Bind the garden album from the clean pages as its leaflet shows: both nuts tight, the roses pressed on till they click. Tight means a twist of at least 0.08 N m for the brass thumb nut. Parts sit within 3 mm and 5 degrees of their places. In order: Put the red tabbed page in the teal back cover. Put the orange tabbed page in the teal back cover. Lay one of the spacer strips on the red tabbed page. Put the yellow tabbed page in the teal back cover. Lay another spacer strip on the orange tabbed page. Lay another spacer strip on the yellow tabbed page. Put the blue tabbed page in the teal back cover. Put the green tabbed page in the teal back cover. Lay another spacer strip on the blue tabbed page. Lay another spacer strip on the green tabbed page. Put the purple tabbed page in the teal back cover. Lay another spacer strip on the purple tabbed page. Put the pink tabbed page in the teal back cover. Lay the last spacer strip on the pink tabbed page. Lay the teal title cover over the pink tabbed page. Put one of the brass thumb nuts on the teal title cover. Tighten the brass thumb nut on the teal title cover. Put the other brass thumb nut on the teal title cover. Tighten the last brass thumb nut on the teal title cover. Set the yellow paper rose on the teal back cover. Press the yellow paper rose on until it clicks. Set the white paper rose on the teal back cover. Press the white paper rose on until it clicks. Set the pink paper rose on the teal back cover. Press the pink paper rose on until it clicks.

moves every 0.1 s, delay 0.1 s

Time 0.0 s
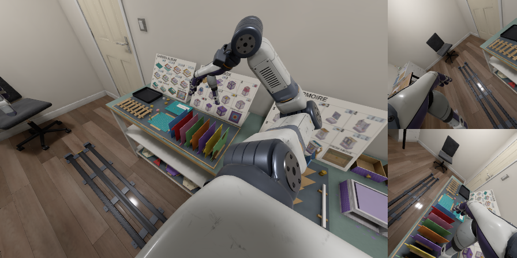C545 R510565362500600500419500559096t515488623i521606624m504606625r487607622l472604602e591571338 L386544320500600500581500441096t515512623i521394624m504394625r487393622l472396602e392529230 E446545

hold
R500498500 L500498500
R500494500e500494500 L500494500e500494500
R500488500e500488499 L500488500e500488500
R500483500e501482499 L500483500e500482500
R500478500e500479501 L500479499e500479500
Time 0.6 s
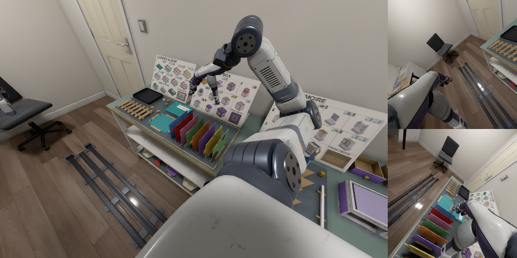C545 R510565362500600500419500559096t515488623i521606624m504606625r487607622l472604602e591572338 L386543320500600500581500441096t515512623i521394624m504394625r487393622l472396602e392530230 E446545

R500474500e498476503 L500474500e501476501
R500473500e498476502 L500473500e501475501
R500475500e499476501 L500475500e501476501
R500478500e500477500 L500477500e500478500
R500478500e500478500 L500477500e500477500
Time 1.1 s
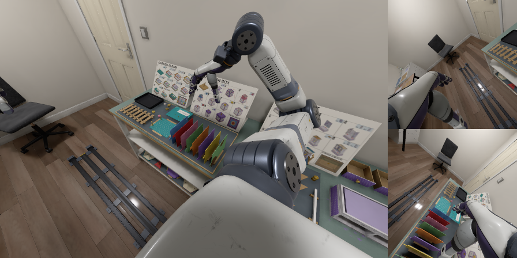C545 R510563362500600500419500559096t515488623i521606624m504606625r487607622l472604602e590571339 L386542320500600500581500441096t515512623i521394624m504394625r487393622l472396602e392530231 E446545

R500478500e500478499 L500478500e500477500
R500478500e501477499 L500478500e500477500
R500478500e501477500 L500478500e500478500
R500479500e500479500 L500479500e500479500
R500479500e500479500 L501479500e500479500
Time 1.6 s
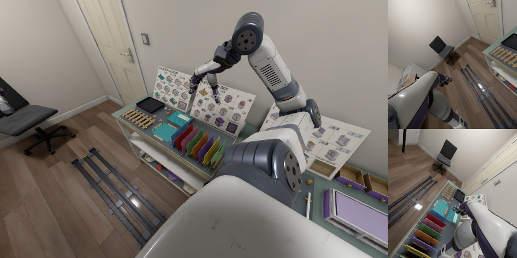C545 R510563362500600500419500559096t515488623i521606624m504606625r487607622l472604602e590571339 L386542320500600500581500441096t515512623i521394624m504394625r487393622l472396602e392529231 E446545

R500479500e500479500 L500480500e500479500
R500479500e500480500 L500479500e500479500
R500479500e500479500 L500479500e500479500
R500480500e500479499 L500480500e500479500
R500479500e500479500 L500479500e500479500
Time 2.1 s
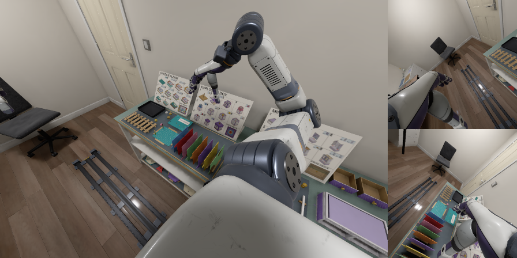C545 R510563362500600500419500559096t515488623i521606624m504606625r487607622l472604602e590571339 L386542320500600500581500441096t515512623i521394624m504394625r487393622l472396602e392529231 E446545

R500479500e500479500 L500479500e500479500
R500482500e501481499 L500482500e499481500
R500487500e502484496 L500487500e498484499
R500493500e502491497 L500493500
hold
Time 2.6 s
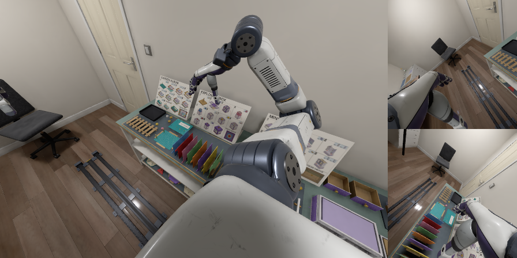C545 R510565362500600500419500558096t515488623i521606624m504606625r487607622l472604602e590572338 L386544320500600500581500441096t515512623i521394624m504394625r487393622l472396602e392530230 E446545

R500500500
hold
hold
hold
B501500498
B502500494
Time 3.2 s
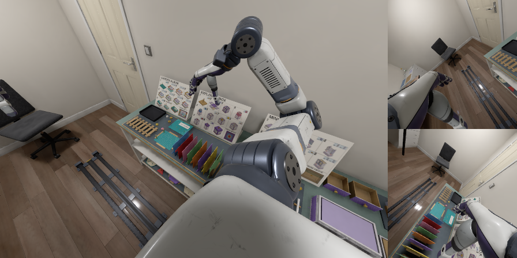C545 R510565362500600500419500559096t515488623i521606624m504606625r487607622l472604602e591571338 L386544320500600500581500441096t515512623i521394624m504394625r487393622l472396602e392530230 E446545

B505500488
B507500482
B510500475
B513501469
B516501463
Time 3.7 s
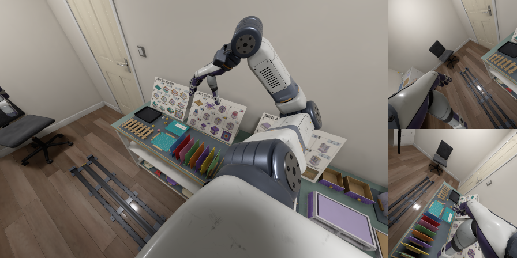C545 R510565362500600500419500559096t515488623i521606624m504606625r487607622l472604602e591571338 L386544320500600500581500441096t515512623i521394624m504394625r487393622l472396602e392529230 E446545

B518501457
B521502452
B524504447
B528505442
B531507437
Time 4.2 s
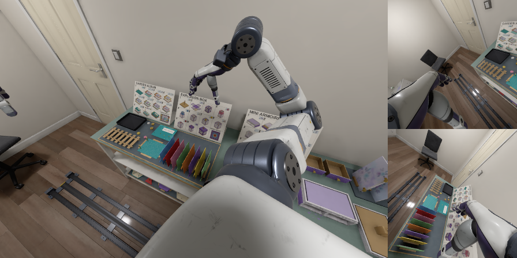C545 R510565362500600500419500559096t515488623i521606624m504606625r487607622l472604602e590571338 L386544320500600500581500441096t515512623i521394624m504394625r487393622l472396602e392529230 E446545

B534509433
B536511429
B539514425
B541518421
B541521420
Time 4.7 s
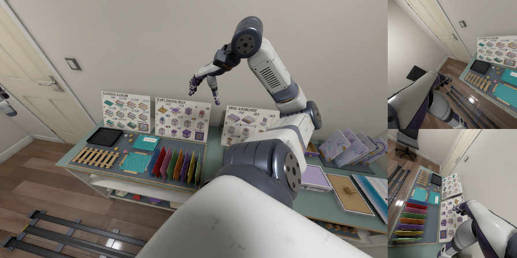C545 R510565362500600500419500559096t515488623i521606624m504606625r487607622l472604602e591571338 L386544320500600500581500441096t515512623i521394624m504394625r487393622l472396602e392529230 E446545

B542525417
B543529414
B543532413
B542535412
B540539411
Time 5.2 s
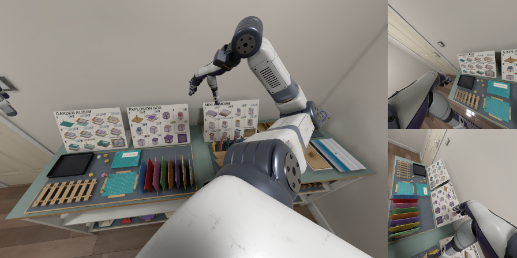C545 R510565362500600500419500559096t515488623i521606624m504606625r487607622l472604602e591571338 L386544320500600500581500441096t515512623i521394624m504394625r487393622l472396602e392529231 E446545

B537542411
B534543412
B531545412
B527546413
B524546415
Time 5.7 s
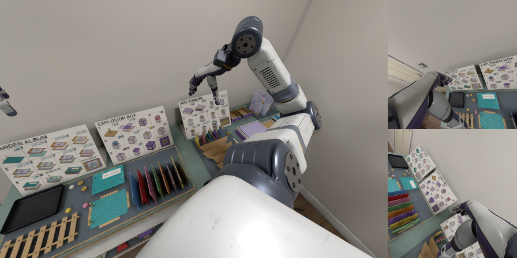C545 R510565362500600500419500559096t515488623i521606624m504606625r487607622l472604602e591571338 L386544320500600500581500441096t515512623i521394624m504394625r487393622l472396602e392529231 E446545

B520545417
B516544419
B512543422
B509540425
B507537429
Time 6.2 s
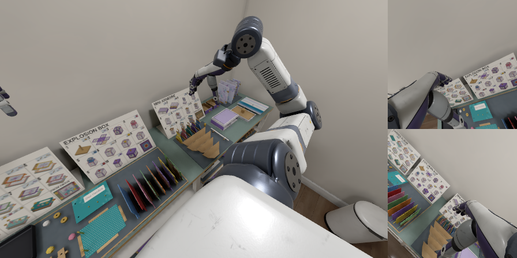C545 R510565362500600500419500559096t515488623i521606624m504606625r487607622l472604602e591571337 L386544320500600500581500441096t515512623i521394624m504394625r487393622l472396602e392529230 E446545

B504535433
B502532438
B501528442
B499524447
B498521453
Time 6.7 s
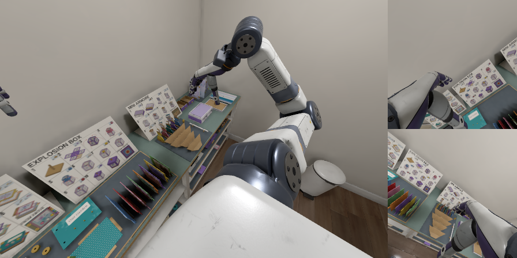C545 R510565362500600500419500559096t515488623i521606624m504606625r487607622l472604602e591571338 L386544320500600500581500441096t515512623i521394624m504394625r487393622l472396602e392529231 E446545

B498519458
B498515464
B498512470
B498510475
B499507482
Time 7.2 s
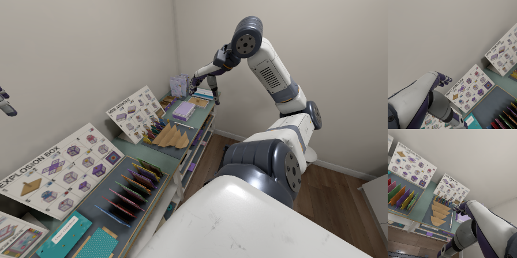C545 R510565362500600500419500559096t515488623i521606624m504606625r487607622l472604602e591571338 L386544320500600500581500441096t515512623i521394624m504394625r487393622l472396602e392529231 E446545

B499505488
hold
hold
hold
hold
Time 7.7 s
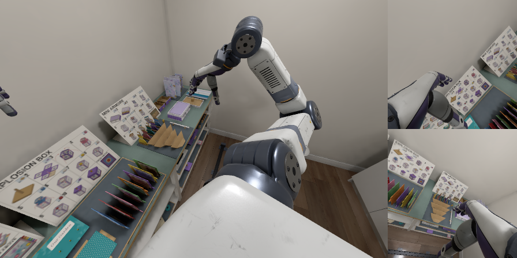C545 R510565362500600500419500559096t515488623i521606624m504606625r487607622l472604602e591571338 L386544320500600500581500441096t515512623i521394624m504394625r487393622l472396602e392529231 E446545

hold
hold
hold
E511502
E535505
E567509
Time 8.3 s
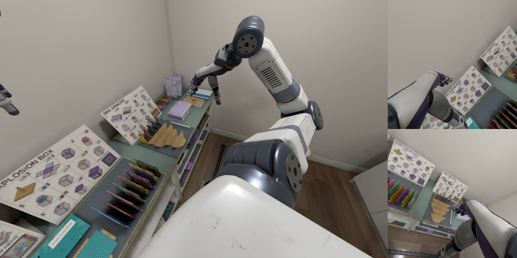C545 R512565362500600500420500560096t515488623i521606624m504606625r487607622l472604602e593571336 L388544322500600500580500440096t515512623i521394624m504394625r487393622l472396602e392529233 E447545

E600513
E627517
E647519
E656521
E654520
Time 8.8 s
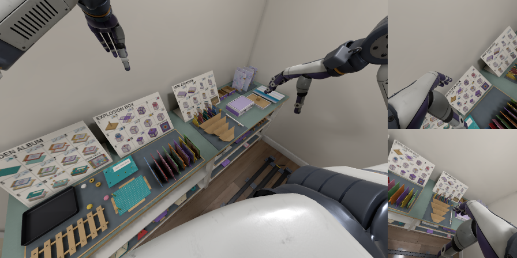C549 R581564335500600500466500594096t515488623i521606624m504606625r487607622l472604602e634570269 L455542370500600500533500406096t515512623i521394624m504394625r487393622l472396602e409528293 E480550

E641519
E617515
E586511
hold
hold
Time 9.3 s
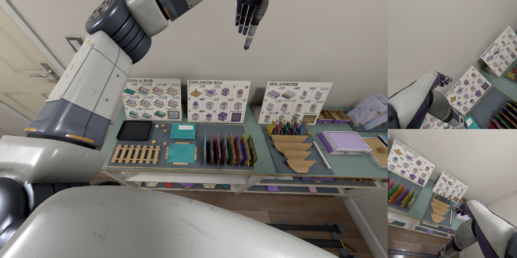C554 R626562266500600500531500595096t515488623i521606624m504606625r487607622l472604602e628568182 L548541371500600500469500405096t515512623i521394624m504394625r487393622l472396602e464527338 E518555

hold
hold
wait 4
Lt500504499i500495498m500498499
Lt498512494i500491495m500491495r500495497l500498499
Lt501519489i500481487m500483489r500490494l499491494
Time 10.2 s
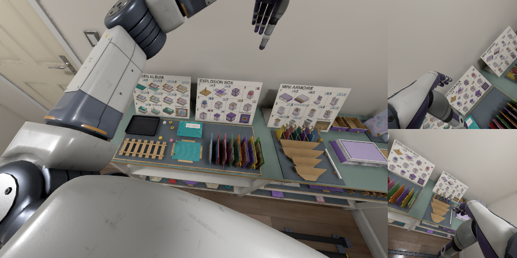C555 R627562260500600500535500594096t515488623i521606624m504606625r487607622l472604602e625568175 L554541368500600500464500407096t515513623i521393624m504393625r487393622l472396602e470527339 E521555

Lt501518486i500481485m500482487r500481487l499487490
Lt502513489i500486488m500489491r500482487l498483484
Lt500506494i500493493m500492493
Lt499502497r500494495
Ll499497497
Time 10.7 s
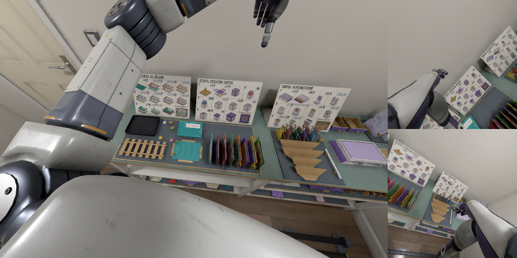C555 R627562260500600500535500594096t515488623i521606624m504606625r487607622l472604602e625568175 L554541368500600500464500407096t516536607i521371608m504373611r487371607l470377587e470527339 E521555

hold
Re502505506 Ll500499499
Re503509509
Re504512512
Re503510510
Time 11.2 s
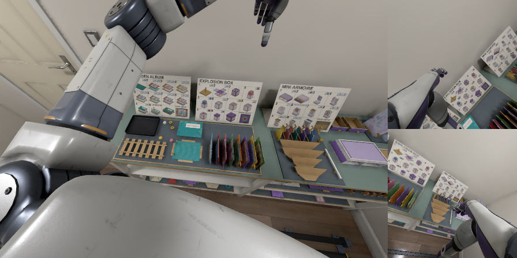C555 R627562260500600500535500593096t515488623i521606624m504606625r487607622l472604602e626570177 L554541368500600500464500407096t515536606i521370607m504370608r487369605l469375583e470527339 E521555

Re503509511
Re504510514
Re504512514
Re503511514
Rt500502501i500498501m500498500r500498500l500498501e503510514 Lt500498502i500502502m500502502r500503503l501502503
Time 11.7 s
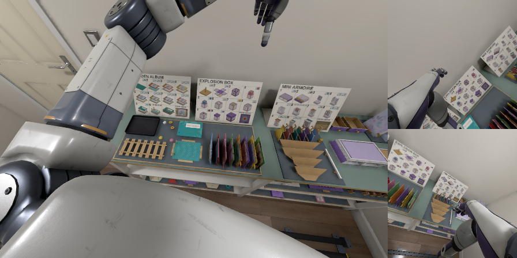C555 R627562260500600500535500594096t515488623i521606624m504606625r487607622l472604602e627576184 L554541368500600500464500407096t515536606i521370607m504370608r487369605l469375583e470527339 E521555

R502510504500498501500t500512501i500488501m500488500r500488500l500491505 L499513503499500499500t500496505i500505504m500505504r500506505l501504505
R505524509500495503500t500511501m500488500r500488500l500492504e491510490 L498530508498501497500t500496505m500505504r500506505l501504505
R506542518500491505500t500513500i500488500m500488500r500489500l501493503e486513484 L495549513496501496500i500504504m500505504r500505504l501504504
R503555527500488506500t500512500i500489500m500488500r500488500l501489503e485517486 L492561515495501494500t500497502i500503503m500503503
R496561533501485506500t500512500i500488500m500488500r500488500l500487502e488519494 L488569515495500493500t500498501i500499500m500499500r500501501
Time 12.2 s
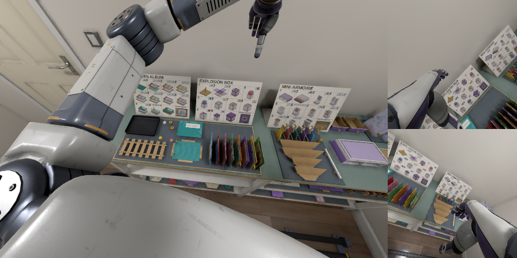C554 R629571264496600500529501596078t515501624i521592625m504594625r488594622l473594608e625581184 L554552371503600497463499407096t515532611i521375611m504375613r487375610l471380589e466534342 E521555

R489559536502483505500t500514500i500489500m500488500r500488500l499489500e492517501 L485569513495498493500t500490505i500505502m500503501
R479556540503482504500t500512500i500489500m500488500r500488500e498511506 L480568508496497494500t500499501i500501501m500501501
R471553543504481503500t500510500i500488500m500488500r500488500l500492499e503504510 L477565505497497494500t500494503i500506503m500503501
R464548542505480501500t500509500i500487500m500488500r500488500l500488500 L474563503498496494500t501486507i500510505m500505502
R461541541505480500500t500509500i500488500m500488500r500488500l500488500 L471562501498495495500t500503499i500499500m500499500
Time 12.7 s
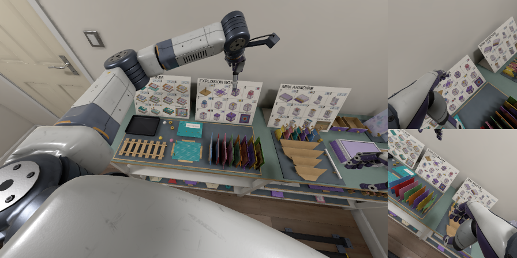C555 R621601283487599499499500600039t515520624i521573626m504574625r488574622l472577609e623587185 L546587376515598490466496406096t515526614i521379614m504378615r487376611l471381590e449557345 E521555

R459535539505481500500t500510500i500494500m500495500r500494500l500495500 L464563497499493496500t500501500i500499500m500500501
R459530536505482499500t500504500i500496500m500495500r500496500l500496500e507512532 L457565494500492497500t500510494i500494497m500497499e454531485
R454527535506481498500t500504500r500498500e497530539 L454562491501492498500i500497498e453526482
R446525536507479497500t500505499i500496499m500497499l500498500e489540545 L454554489502493499500e457522481
R440524535508477496500t500502500i500500499m500499500e484540548 L454547486503494500500e459518479
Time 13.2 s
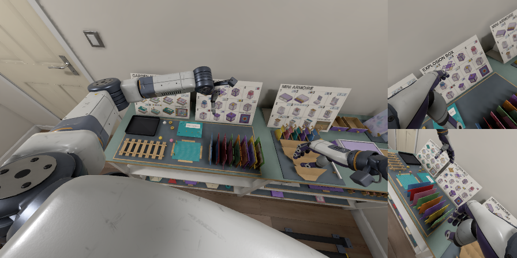C555 R600620302488599503465493593017t515530625i521562626m504562626r488563622l472564609e627591200 L527620374522597492477497403096t515528614i521379614m504378615r487376611l471381590e427575338 E521555

R437524533508475495500i500501500e480537549 L451544483503493501500e460514477
R435521529508474493500e477532548 L447540479504493503500
R433520525509473492500 L442539475505494504500
R434518519510473491500 L439533472506495506500
R434518514510473490500 L438527468507496508500
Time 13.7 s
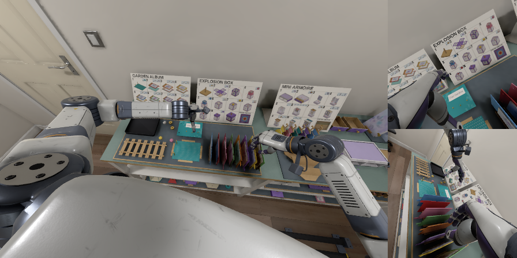C555 R568632318495599512427488567014t515532625i521562626m504561626r488562622l472564609e616609225 L500642365520598501489503401096t515529613i521378613m504377615r487376611l471381590e406582326 E521555

R438518509510472489500 L442518466507497509500
R440519505511471488500 L444512465508499509500e466486473
R451518500510475489500 L455505471507501508500
R461516497508479490500 L467502476505501507500
R478518497505486494500 L482500485503501505500
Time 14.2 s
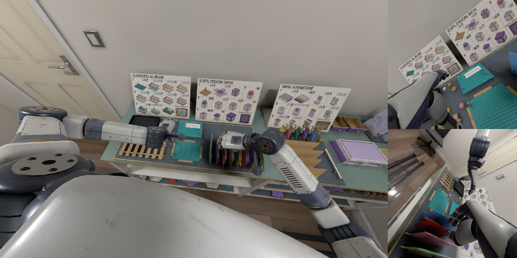C555 R537641324505595530403498523014t515532625i521562626m504561626r488562622l472564609e604616243 L470651349506599515491515402096t515529613i521378613m504377615r487376611l471381590e387577311 E521555

R492523499
R500522500501499500500
R501515500
R500507500
L499500500
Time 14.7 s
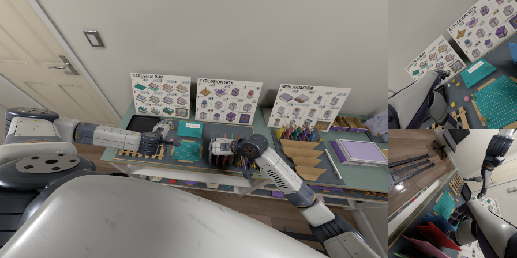C555 R531650323506593536401503510014t515532625i521562626m504561626r488562622l472564609e601618243 L465651345502598518489518402096t515529613i521378613m504377615r487376611l471381590e384576309 E521555

hold
hold
R505514501
R510528503500501500500
R508531502
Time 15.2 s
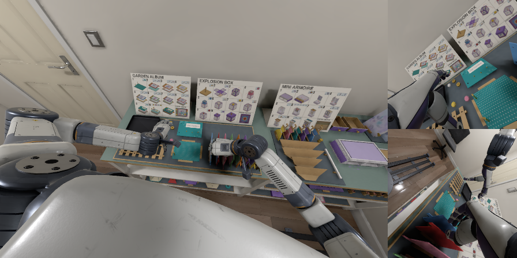C555 R532653324506593536401503511014t515532625i521562626m504561626r488562622l472564609e601618243 L465651345502598517489518402096t515529613i521378613m504377615r487376611l471381590e385576309 E521555

R503523501
R500516500
R500512500
Rm500501500
Rt500506500i500495500m500496500r500494500l500495500
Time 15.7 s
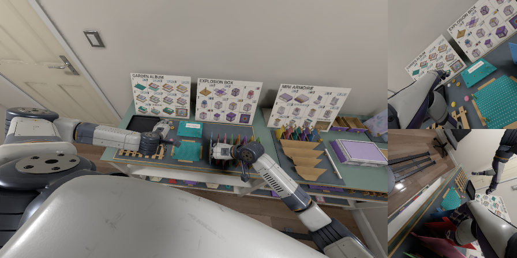C555 R534664324507593536401503511013t515532625i521562626m504559625r488562622l472564609e600620240 L465651345502598517489518402096t515529613i521378613m504377615r487376611l471381590e384576309 E521555

hold
R499502500t500506500i500494500m500496501r500494500l500495500
Rt500505500i500494500m500496501r500494500l500495500
Rt500500499i500494500m500501500r500495500l500495500
Rt501510496i500495498m500497498r500495499l500494500
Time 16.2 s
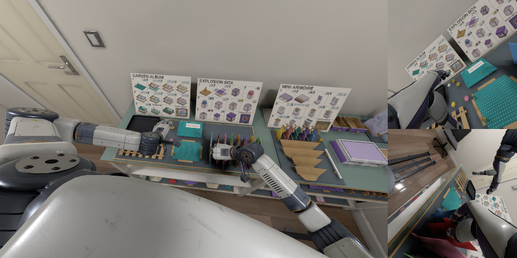C555 R534665324506593536401503511003t515537625i521555626m504555626r487555622l472557609e600620240 L465651345502598517489518402096t515529613i521378613m504377615r487376611l471381590e385576309 E521555

Rt503528488i499488494m501493496r501496498
Rt506542477i498481490m501489495r501494497
Rt507544473i498479488m501489494r501493497l501499500
R500499500t507543474i498478488m500488494l501499500
R500498500
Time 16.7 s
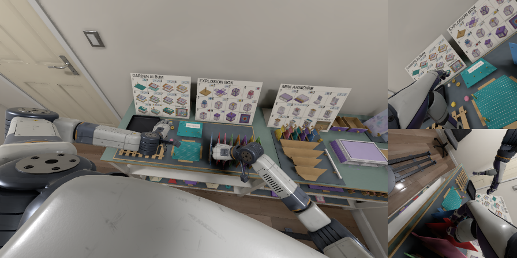C555 R534665324507593536401503511000t515539624i522553625m505553625r487553622l472551609e600620240 L465651345502598517489518402096t515529613i521378613m504377615r487376611l471381590e385576309 E521555

R500494500
R500488500r502492496e499500500
R500478500
R499468499
R500457500
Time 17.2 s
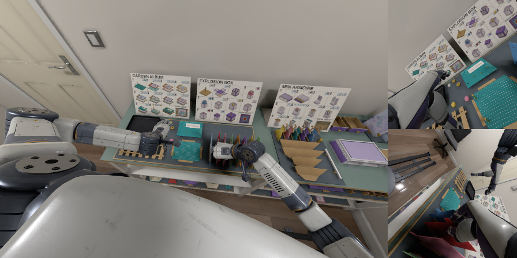C555 R534660324506593536401503511000t515540624i520554625m502553625r488552622l473551609e600619240 L465651345502598517489518402096t515529613i521378613m504377615r487376611l471381590e384576309 E521555

R500451500t505540475i499473486m503488493r500498499
R501450501
R500454500
R500464500
R499476500499499501500
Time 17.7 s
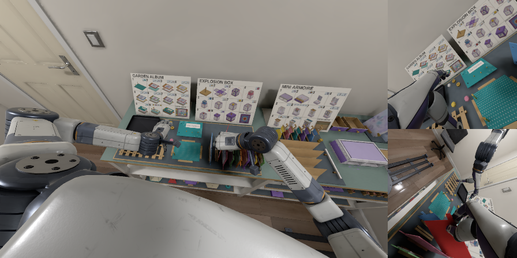C555 R534637324507593536401503511000t518542624i521556626m507553625r488548620l473551609e604614247 L465651345502598517489518402096t515529613i521378613m504377615r487376611l471381590e385576309 E521555

R497486498499496505500t502539475
R495493497500493509500
R496499496500489514500
R497501497500486517500t502539476m498486492r500500501
R499502499499486519500
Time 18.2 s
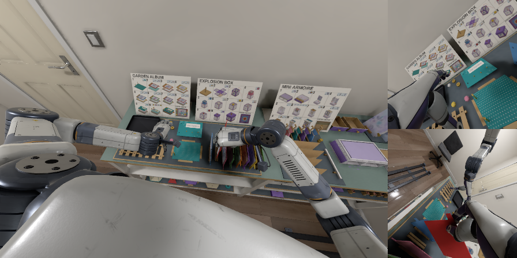C555 R532629323492593535400491502000t518542624i521556626m507553625r488548620l473551609e606613248 L465651345502598517489518402096t515529613i521378613m504377615r487376611l471381590e385576309 E521555

R499503500499486519500 L502500500
R500504502500486519500i498472485r500498499e489509498 L508498497502504499500
R500506503500485519500 L516495492506510498500
R499507504500485519500 L523493488510516497500
R498509505500485519500 L527492487512520497500
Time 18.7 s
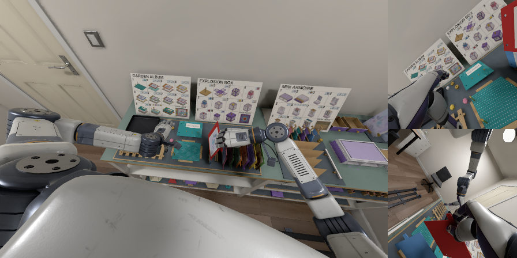C555 R530631323453584527412459477000t517542624i521556626m505553625r488548621l473551609e602616245 L469650344504598521483521404096t515529613i521378613m504377615r487376611l471381590e385577309 E521555

R497510506500485518500 L527492487513522497500
R495512507500485518500 L526492488514523496500
R493513508500485518500t501538476 L525492488514524495500
R490514509500485518500 L525492488514524495500
R487515509499485518500e472490539 L526492488514523496500
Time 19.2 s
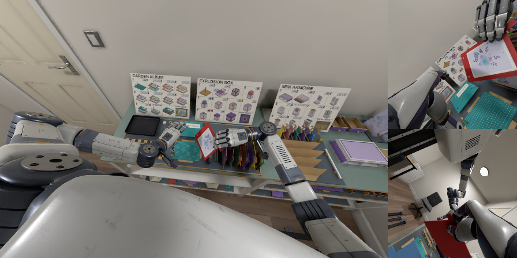C555 R527635325423563510440433457000t517542624i521556626m505553625r487548621l473551609e591619255 L483645338522590539451544425096t515529613i521378613m504377615r487376611l471381590e384579307 E521555

R483515509499486518500e471482545 L527493487513522496500e503502503
R483514508500488515500e468479544 L525493489510519497500
R484511506500491511500e466480539 L520494492507514498500
R490506503500495506500e476487524 L511496495504507498500
R496502501500498502500e490494510 L504498498
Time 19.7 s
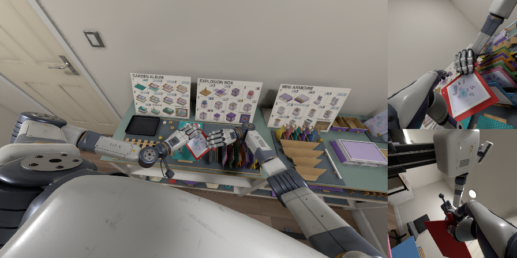C555 R518641328408537490473420447000t517542623i521556626m505553625r487548621l473551609e574611276 L497641332541579545433560456096t515529613i521378613m504377615r487376611l471381590e386580308 E521555

hold
L501500500500500500500
hold
hold
L502505504498501500500
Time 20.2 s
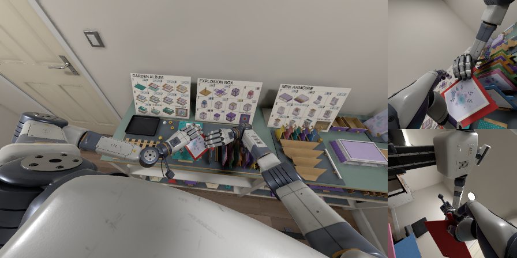C555 R517642329407536489475419446000t517542623i521556626m505553625r487548621l473551609e572609279 L498641332543578545432561459096t515529613i521378613m504377615r487376611l471381590e386581308 E521555

Rt500538477r501499500 L504510508495503500500
R500500500 L506514511494504501500
L507516511494503501500
L507515509496502500500
L506512507498501500500t500498502i500502502m500502502r500503502l501502502
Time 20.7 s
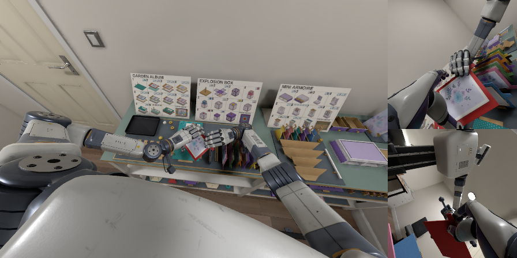C555 R517642329407536489475419447000t516542624i521556626m505553625r488549621l473551609e572609279 L500646336544582537430557457096t515529613i521378613m504377615r487376611l471381590e388582310 E521555

L504508503
L503504501i500504503m500504503r500504503
Lt500498501r500503502l500502503
Ri498471484m500485491r500499500 L501500499t500497502i500505503m500505503r500504503
Lt500497502m500503502l500503503
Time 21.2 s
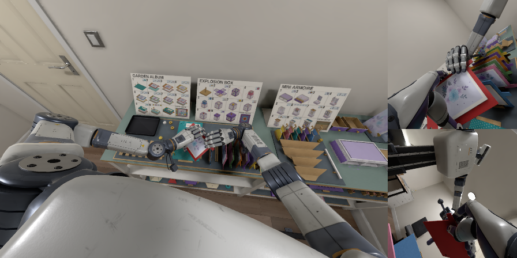C555 R517642329407536489475419447000t516542624i521556626m505553625r488549621l473551609e572609279 L502650338544582535430557457096t515526615i521382616m504381618r488381614l472383592e391584311 E521555

L501500499t500497502i500501500r500505503l500505504
L501501499t500498500i500501500m500500499l500505504
L501501498t500495501i500503501m500501499r500503502
Lt500495502i500504502m500501500
Lt500495503i500506503m500502501r500502501l500502501
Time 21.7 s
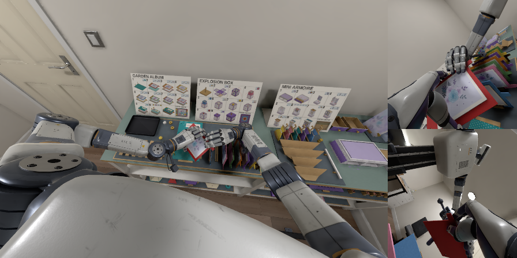C555 R517642329407536489475419447000t517542624i521556626m507553625r488549621l473551609e572609279 L503650337544582536430557457096t515522617i521384617m504384619r488387618l472390598e391585311 E521555

L501500499t501496502l500502501
Rt499537477m498484490r500499500 Lt501495502i500506503m500502502r500503501l500502502
hold
Li501506503m500502501
hold
